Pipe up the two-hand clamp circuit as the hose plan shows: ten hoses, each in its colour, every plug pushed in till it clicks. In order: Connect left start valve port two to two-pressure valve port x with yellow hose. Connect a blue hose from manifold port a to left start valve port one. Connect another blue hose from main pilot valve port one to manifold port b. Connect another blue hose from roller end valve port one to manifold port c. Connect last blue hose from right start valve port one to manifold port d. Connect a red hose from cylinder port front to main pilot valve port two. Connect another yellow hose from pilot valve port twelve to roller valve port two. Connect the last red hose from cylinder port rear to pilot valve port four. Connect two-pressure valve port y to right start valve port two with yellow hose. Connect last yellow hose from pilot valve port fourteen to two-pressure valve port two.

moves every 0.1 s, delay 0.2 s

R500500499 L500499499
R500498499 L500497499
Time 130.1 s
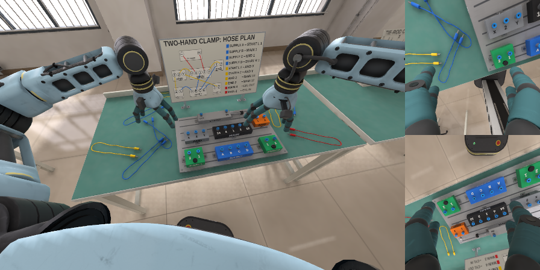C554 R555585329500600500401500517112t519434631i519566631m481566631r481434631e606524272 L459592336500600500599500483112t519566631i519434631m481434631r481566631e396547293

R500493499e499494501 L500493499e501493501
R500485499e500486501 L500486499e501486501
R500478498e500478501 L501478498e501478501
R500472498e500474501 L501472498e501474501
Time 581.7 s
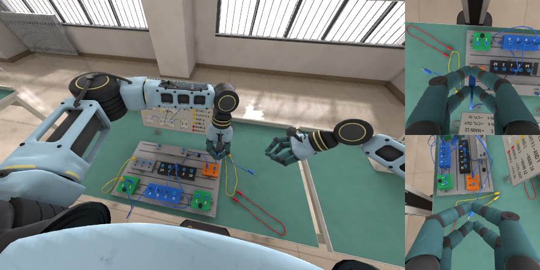C554 R564614311432573511517501599000t518493628i519505628m481506630r481495630e628564235 L513612311495598480404501527000t518503632i519492633m481491631r481508631e439550315

R490543496502495510500t500501501i500500502 L479501484509548493500e478495498
R493533496501497504500t500504500i500498500 L480501485507546492500e475497496
R496518497t500506497i500490495m500488494r500512494 L486502489504531495500e481499497
R498508498t500513494i500480489m500478488r500522488
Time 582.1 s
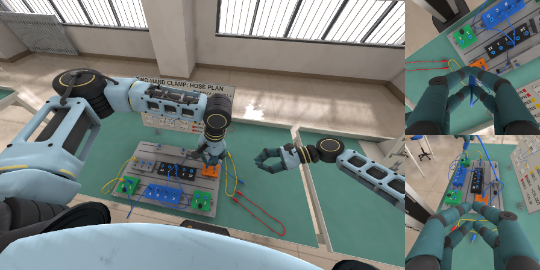C554 R559632309415553503503500600000t518493631i519507631m481507632r481493632e624574239 L506614305497600498442500581000t518503632i519492633m481491631r481508631e431549313

Rt500510495i500483491m500482490r500519490
Rt500502499i500494498m500492497r500508497
Rt500501500i500497499m500495498r500505498
Rt500501499i500497498
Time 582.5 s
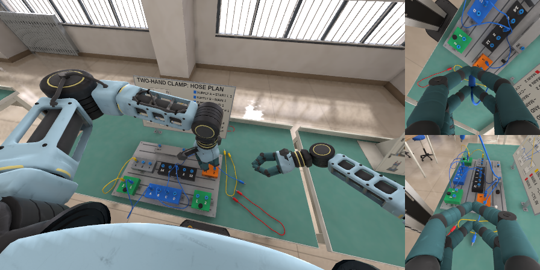C554 R559634309415553502503500600000t518494630i519505630m481506631r481495631e624575240 L504614304499600500453500588000t518503632i519492633m481491631r481508631e430549313

Rt500501499r500505497
Rm500495497
hold
hold
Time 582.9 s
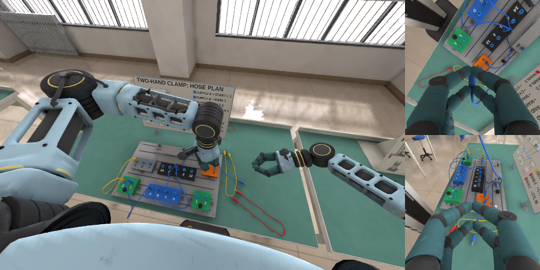C554 R559634309415553503503500600000t518493630i519506630m481506632r481494632e624574240 L504614304499600500452500588000t518503632i519492633m481491631r481508631e430549313

hold
Rr500505498
Rm500495498
Rr500504498
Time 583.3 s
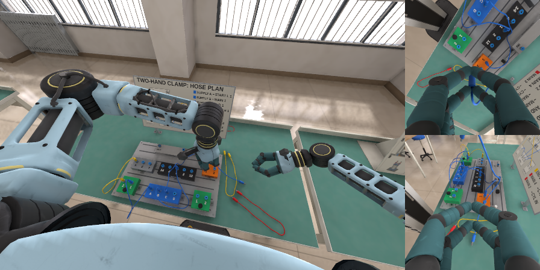C554 R559634309415553503503500600000t518492630i519506630m481506631r481494631e624574240 L504614304499600500452500588000t518503632i519492633m481491631r481508631e429549313

Rm500496498
hold
hold
hold
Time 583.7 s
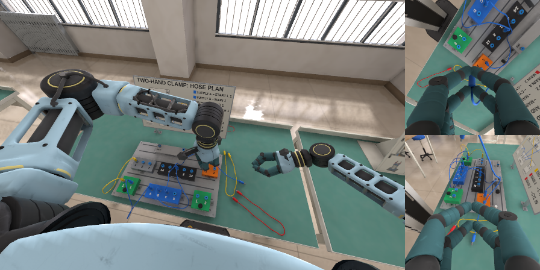C554 R559634309415553503503500600000t518492630i519506630m481507631r481494631e624574240 L504614304499600500452500588000t518503632i519492633m481491631r481508631e430549313

hold
hold
hold
Rr500504498
Rm500496498
hold
hold
hold
hold
Rr500503498
Rm500497498
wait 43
R499505499500501495500t500500499i500498499m500499499r500501499
R499513498499503489500t500495500i500505500m500506500r500494500
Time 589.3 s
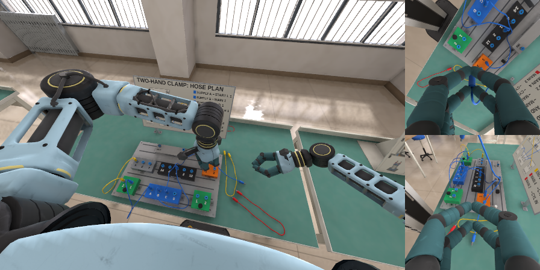C554 R559634309415553503503500600000t518492630i519506630m481507630r481494630e624574240 L504614304499600500452500588000t518503632i519492633m481491631r481508631e430549313

R499525497498506481500t500489501i500512501m500513501r500486501
R499534496497508474500t500488501i500514501m500515501r500485501
R499544496496510466500t500492501m500510501r500489501
R499551496494511461500r500495500
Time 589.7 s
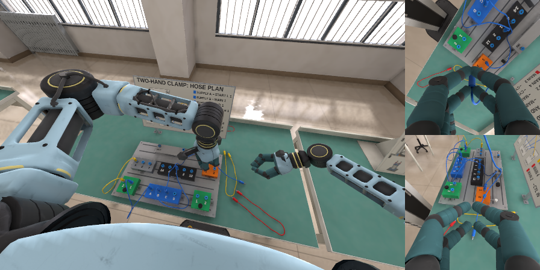C554 R559641309425566505508501600010t518485631i519512631m481514630r481486631e624574240 L504614304499600500452500588000t518503632i519492633m481491631r481508631e430549313

R500556498493513458500i500502500m500501500r500499500
R500558499492513458500
R502555500492512463500m500499500r500501500
R502550499493510469500t500501500
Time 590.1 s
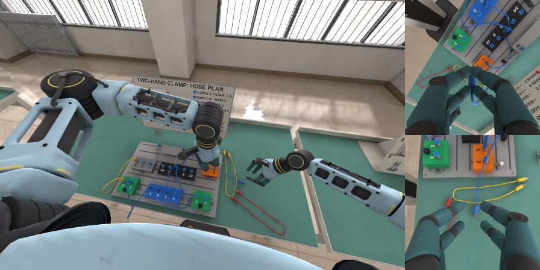C554 R560661308463593506522502598024t518480631i519520631m481521631r481479631e619579249 L504614304499600500452500588000t518503632i519492633m481491631r481508631e430549313

R502540498495506479500r500501500
R501529497497503488500r500501500
R501516498i500499500m500499500r500501500
R501507498500501497500
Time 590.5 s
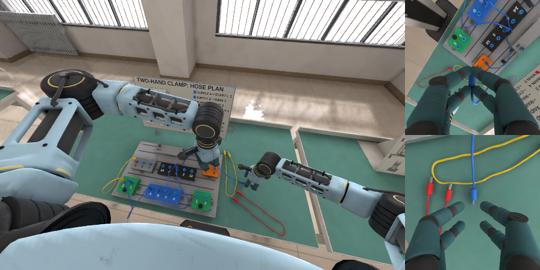C554 R562679307498600500533500595023t518481631i519520631m481520631r481480631e610588258 L504614304499600500452500588000t518503632i519492633m481491631r481508631e430549313

hold
hold
R499499499500500500500
hold
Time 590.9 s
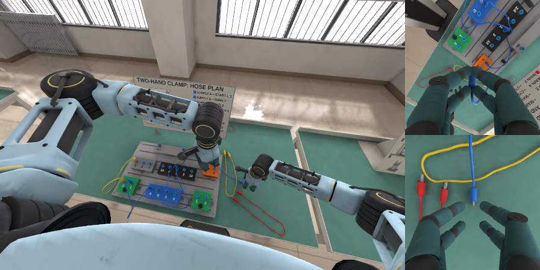C554 R562681307500600500533500594022t518481631i519519631m481519631r481480631e608589259 L504614304499600500452500588000t518503632i519492633m481491631r481508631e430549313

hold
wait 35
R499508500
R499516500500499500500e493504505
R499520500
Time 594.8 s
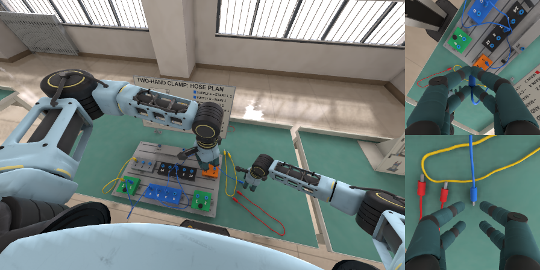C554 R562682307500600500533500594022t518481631i519519631m481519631r481481631e608589259 L504614304499600500452500588000t518503632i519492633m481491631r481508631e430549313

R499518500
R499515499
R499512499
R499507499
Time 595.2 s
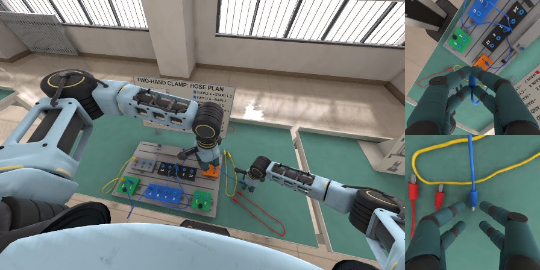C554 R562688308500600500533500595022t518481631i519519631m481519631r481481631e605591260 L504614304499600500452500588000t518503632i519492633m481491631r481508631e430549313

hold
Rt500505500i500495500m500495500r500505500
hold
Rt500505500i500495500r500505500
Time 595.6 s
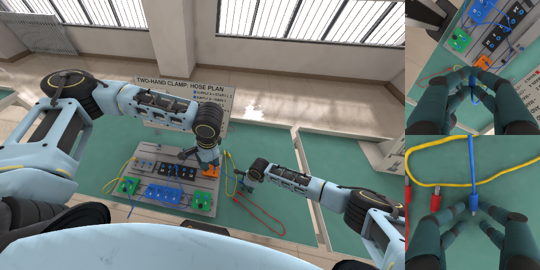C554 R562690308500600500533500595021t518481631i519519631m481519631r481481631e604592260 L504614304499600500452500588000t518503632i519492633m481491631r481508631e430549313

Rt500505500i500495500m500495500r500505500
Rt500505500i500495500m500495500r500505500
Rt500505500i500495500r500505500
Rt500500499i500500499m500495500r500505500
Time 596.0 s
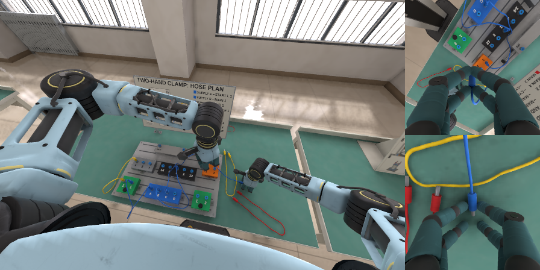C554 R562690308500600500533500595011t518487631i519514631m481513631r481486631e604592260 L504614304499600500452500588000t518503632i519492633m481491631r481508631e430549313

Rt500499499i500500499m500495500r500505500
Rm500495500r500505500
Rm500495500r500505500
Rt500507497i500489496m500492496r500508496
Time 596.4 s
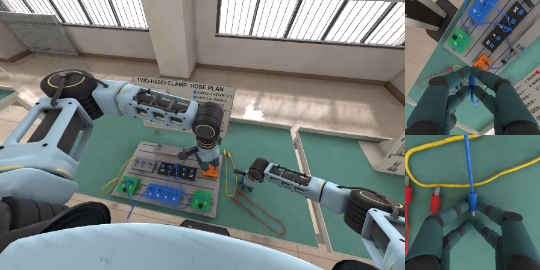C554 R562690308500600500533500595011t518487631i519514631m481508631r481492631e604592260 L504614304499600500452500588000t518503632i519492633m481491631r481508631e430549313

Rt500514494i500479490m500482489r500519489
Rt500519491i500472485m500475483r500526483
R500500499r500524484
hold
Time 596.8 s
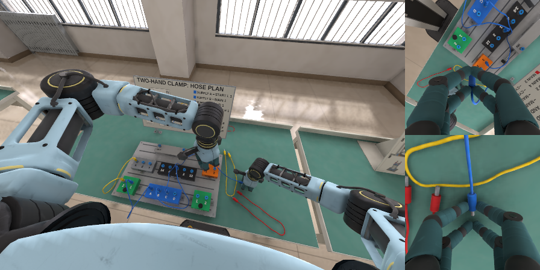C554 R562690308500600500533500595007t518488630i519511630m481505630r481495630e604592260 L504614304499600500452500588000t518503632i519492633m481491631r481508631e430549313

hold
hold
hold
hold
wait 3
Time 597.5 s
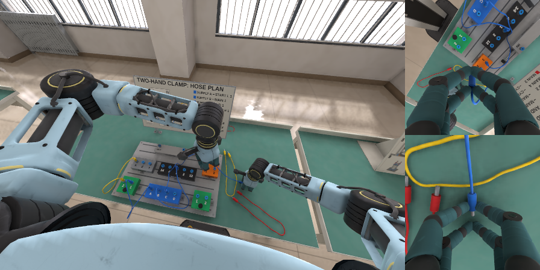C554 R562690308500600500533500595006t518489630i519511630m481505630r481495630e604592260 L504614304499600500452500588000t518503632i519492633m481491631r481508631e430549313

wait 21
R500491499
R500481499
R500469500
R500459499500500501500 L499499498500501500500
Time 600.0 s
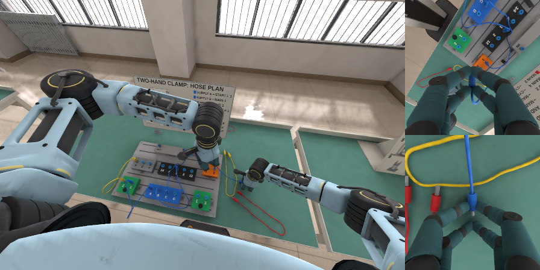C554 R562689307500600500533500595006t518489630i519511630m481505630r481495630e605591260 L504614304499600499452500588000t518503632i519492633m481491631r481508631e430549313

R499446499501499502500 L497499497500506499500
R499435499501499503500e523472494 L495499496501512498500
R498427499501499504500e523468494 L492498494501521497500
R498423499500499504500 L489497492502529496500
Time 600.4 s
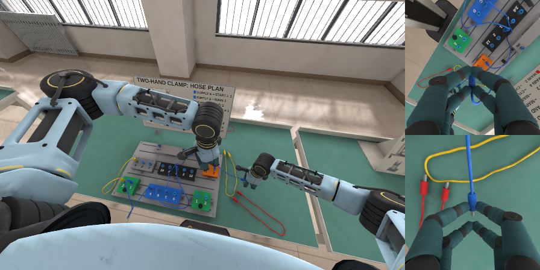C554 R562670308498600502532499595006t518489630i519511630m481505630r481495630e613583257 L504613304500600500458500591000t518503632i519492633m481491631r481508631e428549313

R498421499500498505500 L486497490501537495500
R499421499501498506500 L485498489500543494500
R498420499502497508500 L485502489499546492500
R498422499503496512500 L486506489498547491500
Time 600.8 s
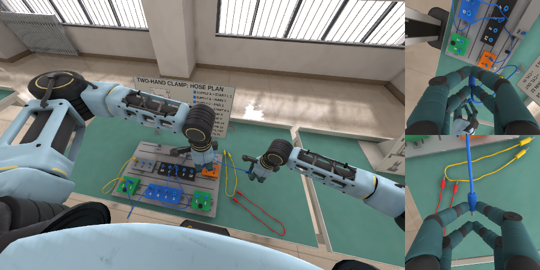C554 R562645308493600503531499595006t518489630i519511630m481505630r481495630e620572254 L500613301505600500492500600000t518503632i519492633m481491631r481508631e421549311

R497430499504492521500 L487514488496546489500e471511486
R496443500506489531500 L488522488494545489500i500513494m500511496r500490496e474513487
R497466501507487540500 L490535488493539490500t500490495i500515493m500512495r500489495e483517490
R498489502508487544500 L492546490494532492500t500489494i500516492m500513494r500487494
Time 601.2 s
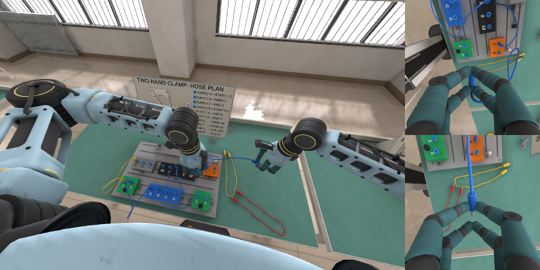C554 R560617308469595507522500598006t518489630i519511630m481505630r481495630e627563245 L496618297516598489555501584000t518503632i519492633m481491631r481507631e411554306

R500512504507489543500 L495552492495522495500t500488494i500517491m500515493r500486493
R502530505505491539500 L496553495497514497500t500487493i500519490m500516492r500485492
R501543505504494528500 L497552497499508498500i500520490m500517492r500484492
R500548503502497517500e491525511 L497552498500504499500t500486493i500521489m500518491r500482491
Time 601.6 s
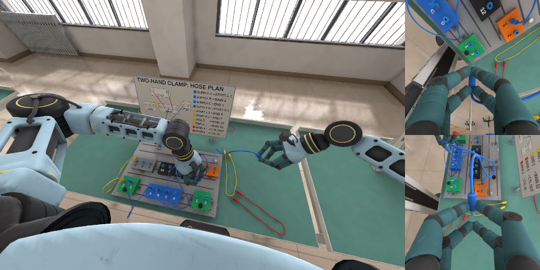C554 R559615309429571505508501600006t518489630i519511630m481505630r481495630e628565237 L494632294518596477577501563000t518503632i519492632m481491631r481507631e410561305

R498542500501499508500 L497551497500503499500t500485492i500522488m500519490r500481490
R498532499 L497549496i500523487m500520489r500480489
R498519498501500501500 L498541497t500484491i500524486m500522488r500479488
L498531498501501500500t500483490i500525485m500523487r500478487
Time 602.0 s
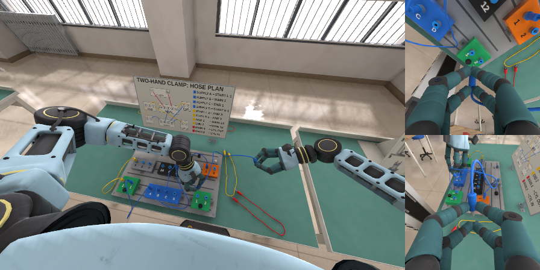C554 R558631309415553502503500600006t518489630i519511630m481505630r481495630e625573240 L493651293518595474581501558000t518503632i519492632m481491631r481507631e413570303

L499517499t500482490i500526485m500524487r500477487
Li500528484m500525486r500476486
Lt500481489i500529482m500526485r500475485
L500500499t500480488i500530481m500527484r500474484
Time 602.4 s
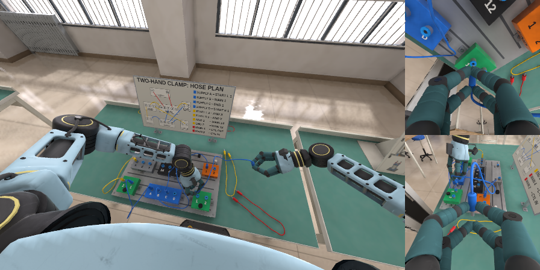C554 R558634309415553503503500600006t518489630i519511630m481505630r481495630e624574240 L493662292517595474582500557000t518502632i519492632m481491631r481507631e415574303

Li500531480m500528483r500473483
Lt501479487i500532479m500529482r500472482
Lt501478486i500533478m500530481r500471481
Lt500477486i500534477m500531480r500470480
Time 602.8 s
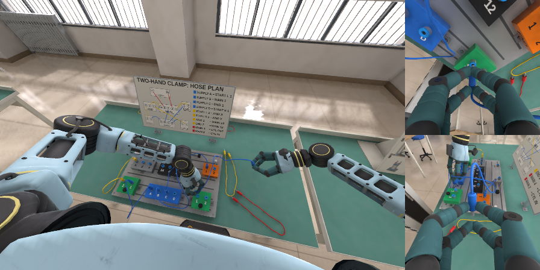C554 R558634309415553503503500600006t518489630i519511630m481505630r481495630e624574240 L493662292517595475582500557000t518502632i519493632m481492631r481507631e415574303

Lt500477485i500535476m500532479r500469479
Lt500476485i500535475m500533478r500468478
Lt500476484i500536474m500533477r500467477
Lt500475483i500537472m500534475r500466475
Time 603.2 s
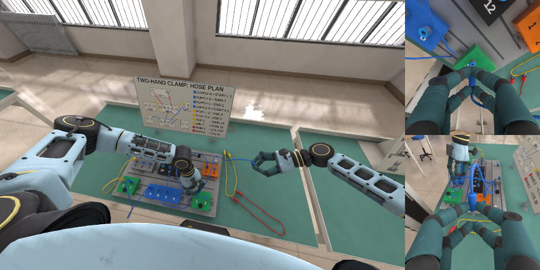C554 R558634309415553503503500600006t518489630i519511630m481505630r481495630e624574240 L493662292517595475582500557000t518502631i519493632m481492631r481507631e415574303

Li500538471m500535474
Lt500474482i500539470m500536473r500465473
Lt500473482i500540469r500466474
Rt500516493i500474485 Lt500473481i500540468m500536473r500465473
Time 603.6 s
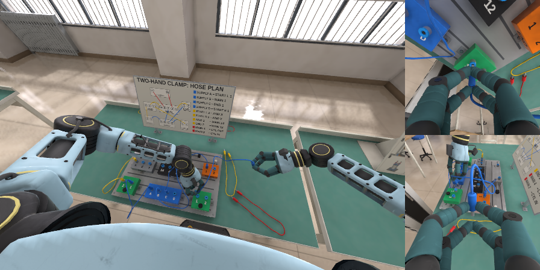C554 R558634309415553503503500600006t518489630i519511630m481505630r481495630e624574240 L493662292517595475582500557000t518502631i519493632m481494630r481505630e415574303

Lt500472480i500541466m500536471r500464471
Lt500471479i500542465m500537470r500464470
Li500542464m500538469r500463469
Lt501470478i500543463m500538468r500462468
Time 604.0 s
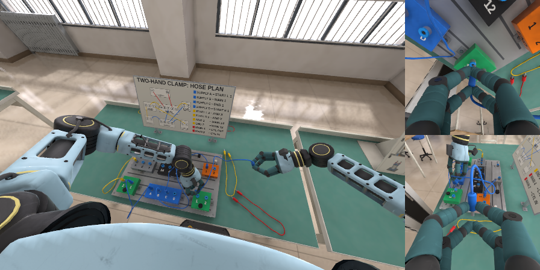C554 R558634309415553503503500600006t518489630i519511630m481505630r481495630e624574240 L493662292517595475582500557000t518502631i519493632m481494630r481505630e415574303

Lt501470478i500544462m500539467r500462467
Lt501469476i500544460m500540465r500461465
Lt500469476i500545459m500540464r500460464
L499500498499500499500t500468475i500545458m500541463r500460463
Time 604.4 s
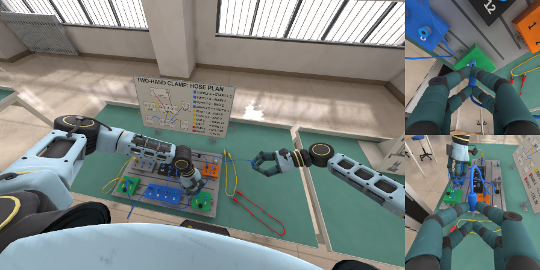C554 R558634309415553503503500600006t518489630i519511630m481505630r481495630e624574240 L493662292517595475582500557000t519501631i519493632m481494630r481505630e415574303

L501504495497500498500t500468474i500546456m500541462r500459462
L503508492494500496500i500547455m500542461r500459461
L504510491492500495500t500467473i500547454m500542460r500459460
L504509491493500494500
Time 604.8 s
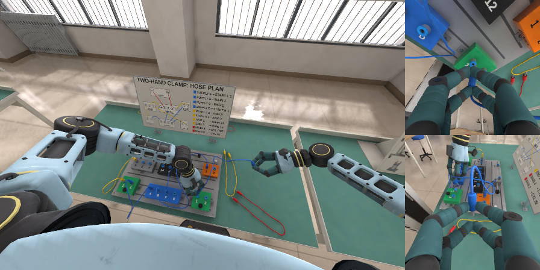C554 R558634309415553503503500600006t518489630i519511630m481505630r481495630e624574240 L493663291519594471582500557000t519501631i519493632m481494630r481504630e415575303

L502506494495500496500
hold
hold
hold
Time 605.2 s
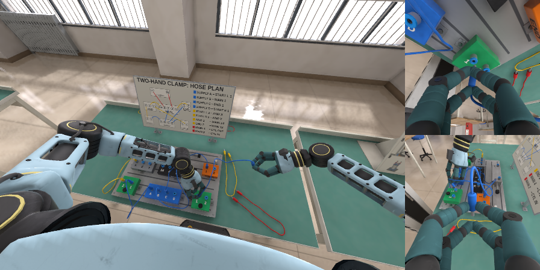C554 R558634309415553503503500600006t518489630i519511630m481505630r481495630e624574240 L495666289524590465582500557000t518501631i519493632m481494630r481504630e415578302

hold
hold
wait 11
L499504498
L498507498
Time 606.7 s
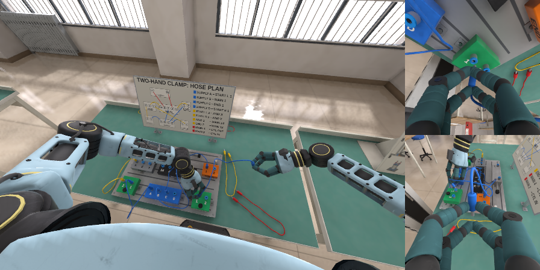C554 R558634309415553503503500600006t518489630i519511630m481505630r481495630e624574240 L495666289524590465582500557000t518501631i519493632m481494630r481504630e415578302

L498508498
L499507499
L499505501
L499504503
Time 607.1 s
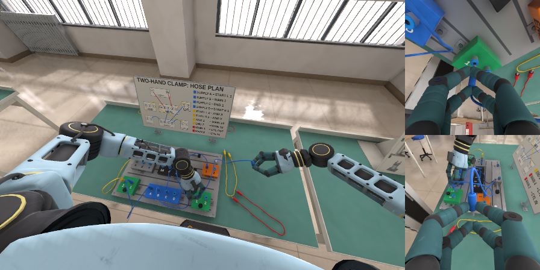C554 R558634309415553503503500600006t518489630i519511630m481505630r481495630e624574240 L494668289524590465582500557000t518501631i519493632m481494630r481504630e416579301

hold
hold
L498501501
hold
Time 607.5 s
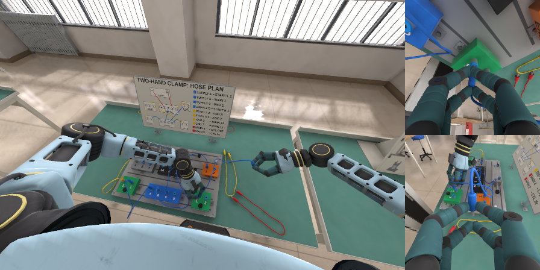C554 R558634310415553503503500600006t518489630i519511630m481505630r481495630e624574241 L495669290524590465582500557000t518501631i519493632m481494630r481504630e416579302

hold
hold
hold
hold
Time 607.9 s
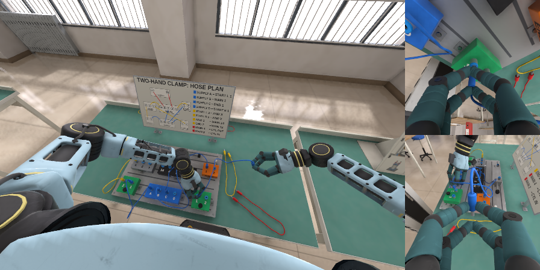C554 R558634310415553503503500600006t518489630i519511630m481505630r481495630e624574241 L494669290524590464582500557000t518501631i519493632m481494630r481504630e416579302

hold
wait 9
L499502502e502498502
L498502504e502498502
L498502505e501498502
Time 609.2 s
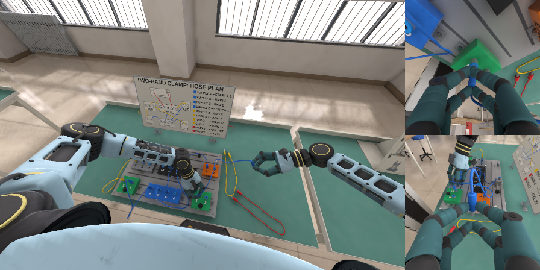C554 R558634310415553503503500600006t518489630i519511630m481505630r481495630e624574241 L494669290524590464582500557000t518501631i519493632m481494630r481504630e416579302

L497503505
L497503505
L497503506
L497505505
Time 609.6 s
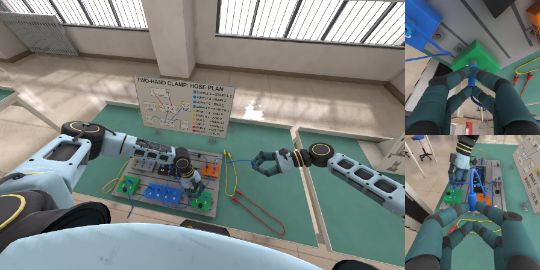C554 R558634310415553503503500600006t518489630i519511630m481505630r481495630e624574241 L494669291525590464582500557000t518501631i519493632m481494630r481504630e416579302

L498506502
L499507501
L499509501
L499510501
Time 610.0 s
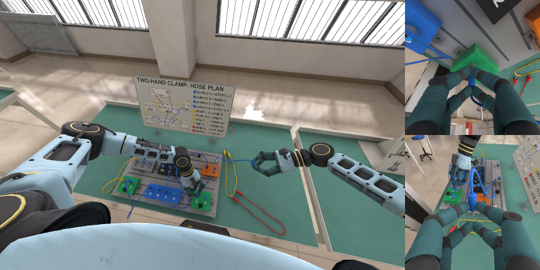C554 R558634310415553503503500600006t518489630i519511630m481505630r481495630e624574241 L494670292525590464582500557000t518501631i519493632m481494630r481504630e417579302

L498511501
L499508501
hold
hold
